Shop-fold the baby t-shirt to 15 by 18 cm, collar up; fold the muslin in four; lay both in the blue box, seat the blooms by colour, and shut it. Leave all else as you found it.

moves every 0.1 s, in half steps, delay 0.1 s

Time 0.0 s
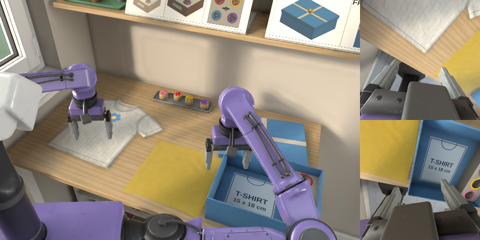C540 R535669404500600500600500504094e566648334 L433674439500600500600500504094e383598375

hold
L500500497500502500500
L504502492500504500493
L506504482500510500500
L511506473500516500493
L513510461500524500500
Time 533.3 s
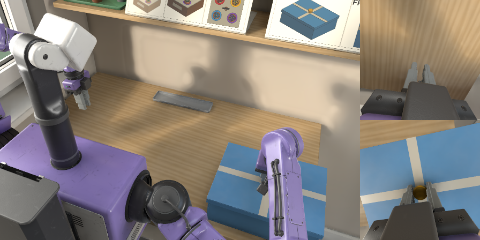C540 R568682403512594532593500464031e548664309 L413684491508600497464501407016e363590433

R500512500
R500512500
hold
hold
hold
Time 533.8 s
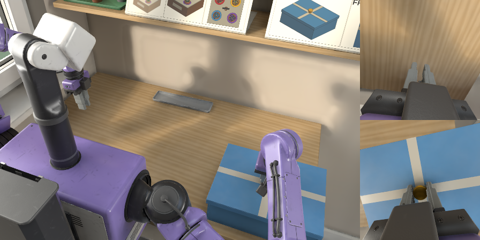C540 R568682402513594532593500464031e547664309 L412684491509600497464501407016e363589433

R500506500
R500502500500500500524
R500500500
hold
hold
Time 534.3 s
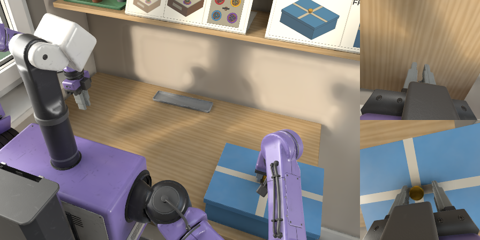C540 R568682402513594532593500464055e547664309 L413684491509600497464501407016e363590433

hold
R500492500
R497484497498500501505 L500500500500500500508
R497470493
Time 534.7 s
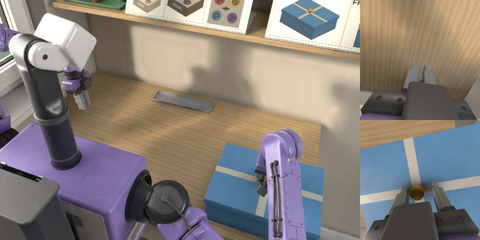C540 R568682402513594532593500464055e547664309 L413684491509600497464501407016e363590433

R496456488500500500507 L500500500500500500515
R495446484
R494440479500500500503 L500500500500500500511
R494440477
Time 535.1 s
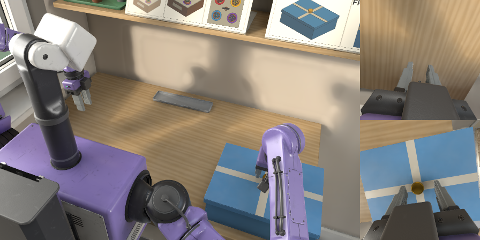C540 R567676401513594532593500464066e548663309 L413684491508600497464501407044e363590433

R493442475497500500505 L500500500500500500512
R492442471
R491440464496500501505 L500500500500500500511
R490438456494500502500
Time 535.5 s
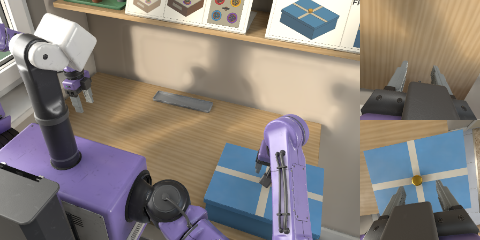C540 R566666396513594531593500464076e548659309 L413684491508600497464501407067e363590433

R488438450493500503504 L500500500500500500509
R487438449491500505500
R488440448490500503503 L500500500500500500507
R488446450490500503500
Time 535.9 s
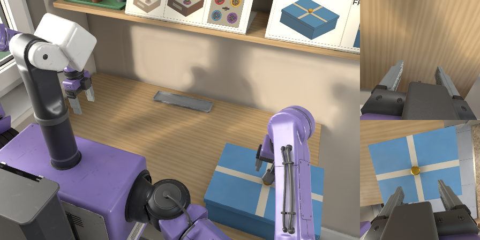C540 R564657389511596528593500463083e547654307 L413684491508600497464501407083e363590434

R489452455490498503500
R491464464
R494472474494500502500
hold
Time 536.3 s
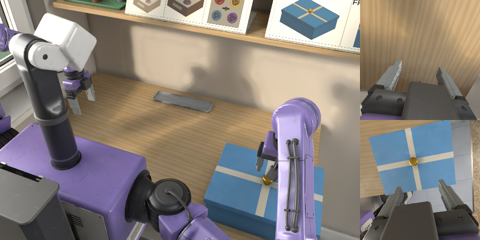C540 R563650383509597524593500464083e544649305 L413684491508600497464501407083e363590434

R498492491 L500500500500500500503
hold
hold
hold
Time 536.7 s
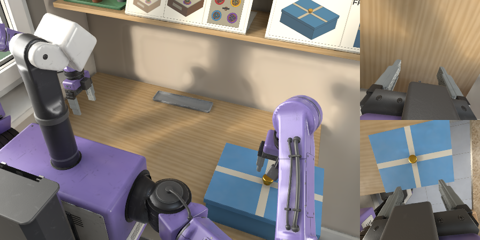C540 R563649382509597523593500464083e543648305 L413684491508600497464500407086e363589433

hold
hold
hold
hold
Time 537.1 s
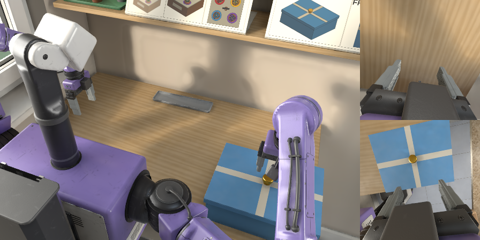C540 R563649382509597523593500464083e543648305 L413684491508600497464501407086e363589433

hold
hold
hold
hold
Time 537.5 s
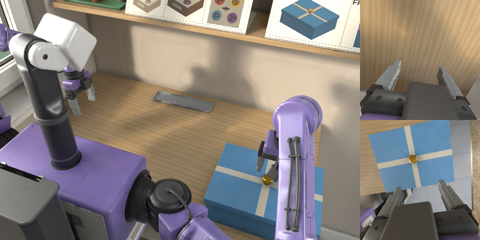C540 R563649382509597523593500464083e543648305 L413684491508600497464501407086e363589433

done
